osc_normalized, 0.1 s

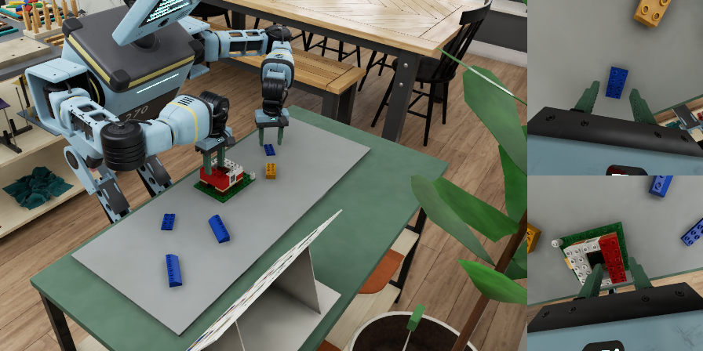R 405 -17 105, 0 -1 -100, -4 -100 1, 46. L 407 282 48, 0 0 -100, -70 -72 0, 54. Base. Camera 1175 -880 938, -45 66 -60, 81 59 4

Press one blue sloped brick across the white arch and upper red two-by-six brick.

[0.064, -0.073, -0.003, 0.000, -0.003, -0.071, 0.01, 0.000, 0.000, 0.000, 0.000, 0.000, 0.000, 0.01, 0.000, 0.000, 0.000]
